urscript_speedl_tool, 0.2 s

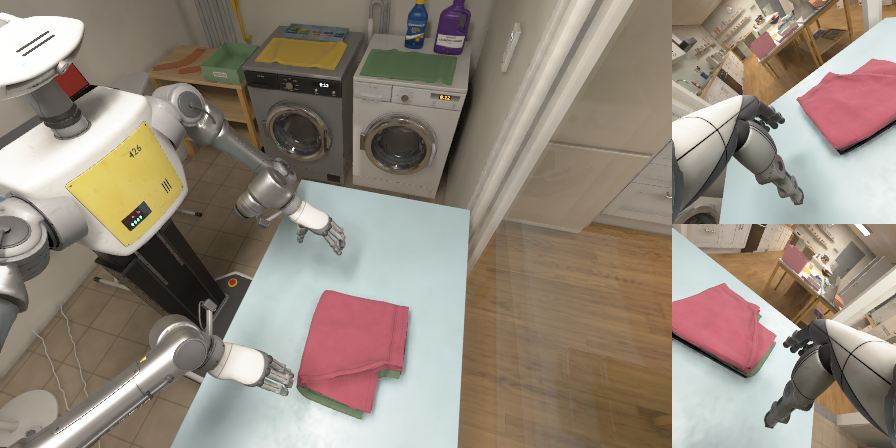R -195 778 177, 5 100 -1, 97 -5 -24, 104, tips 9 -10 133, 25 112 135, 6 112 135, -11 113 132. L -79 779 518, 5 100 -2, -96 5 27, 104, tips 9 10 133, 25 -112 135, 7 -112 136, -12 -113 132. Base. Camera 986, -3 80 61, 100 4 0

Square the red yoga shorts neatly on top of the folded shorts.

halt
